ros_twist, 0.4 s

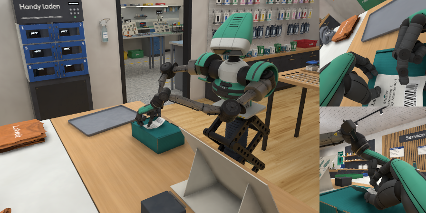R 531 -108 120, 34 86 -37, 66 6 74, 9, tips 15 29 125, 15 63 125, 7 44 74, -10 40 66, -21 39 60. L 621 -96 103, 5 -6 -100, -59 80 -8, 23, tips 15 -28 124, 23 -66 125, 6 -67 125, -10 -40 66, -21 -39 59. Base. Camera 1308 1048 706, -53 -77 -35, -82 57 -2

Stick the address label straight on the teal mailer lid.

right_twist: {linear: {x: 0.003, y: -0.002, z: -0.002}, angular: {x: 0.00, y: 0.00, z: 0.00}}
right_gripper: {position: 0.009}
right_thumb: {thumb_x: 0.000, thumb_y: 0.000, thumb_z: 0.000}
right_index: {index_x: 0.000, index_y: 0.000, index_z: 0.000}
right_middle: {middle_x: 0.000, middle_y: 0.000, middle_z: 0.000}
right_ring: {ring_x: 0.000, ring_y: 0.000, ring_z: 0.000}
right_little: {little_x: 0.000, little_y: 0.000, little_z: 0.000}
left_twist: {linear: {x: 0.000, y: 0.000, z: 0.000}, angular: {x: 0.00, y: 0.00, z: 0.00}}
left_gripper: {position: 0.025}
left_thumb: {thumb_x: 0.002, thumb_y: 0.003, thumb_z: 0.002}
left_index: {index_x: 0.000, index_y: 0.000, index_z: 0.000}
left_middle: {middle_x: 0.000, middle_y: 0.000, middle_z: 0.000}
left_ring: {ring_x: 0.000, ring_y: 0.000, ring_z: 0.000}
left_little: {little_x: 0.000, little_y: 0.000, little_z: 0.000}
cmd_vel: {linear: {x: 0.000, y: 0.000}, angular: {z: 0.000}}
